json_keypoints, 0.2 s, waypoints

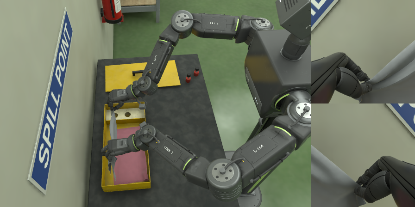R 693 -60 246, 41 1 -91, 91 2 41, 0, tips 13 27 104, 18 38 104, 2 37 105, -11 38 102, -24 40 92. L 689 153 244, 40 1 -92, -92 -1 -40, 7, tips 13 -28 104, 17 -40 105, 3 -54 104, -11 -41 103, -24 -43 91. Base. Camera 552 603 1152, -5 -60 -80, -100 7 1
{"right": {"points": [643.5, -61.0, 355.2, 683.4, -60.0, 241.6, 701.7, -59.6, 249.7], "thumb": [13.3, 27.4, 103.9], "index": [18.5, 37.8, 104.0], "middle": [2.5, 37.5, 105.3], "ring": [-10.6, 38.2, 102.5], "little": [-23.6, 39.9, 92.1]}, "left": {"points": [641.1, 152.2, 353.6, 677.2, 152.9, 238.4, 701.5, 153.3, 249.1], "thumb": [12.9, -27.8, 104.3], "index": [17.0, -39.5, 104.6], "middle": [3.4, -54.3, 104.2], "ring": [-10.6, -41.0, 102.6], "little": [-23.5, -42.6, 91.5]}, "base": [0.0, 0.0, 0.000]}

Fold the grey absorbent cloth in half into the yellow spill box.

{"right": {"thumb": [14.2, 40.1, 99.9], "index": [16.4, 31.4, 100.8], "middle": [3.4, 34.2, 103.5], "little": [-23.4, 40.6, 92.1]}, "left": {"points": [641.0, 152.3, 353.8, 680.0, 153.1, 239.9, 698.3, 153.4, 247.9], "thumb": [13.9, -40.7, 100.3], "index": [16.1, -31.4, 101.2], "ring": [-10.6, -41.8, 102.5], "little": [-23.4, -42.6, 91.5]}, "base": [0.1, 0.0, 0.000]}
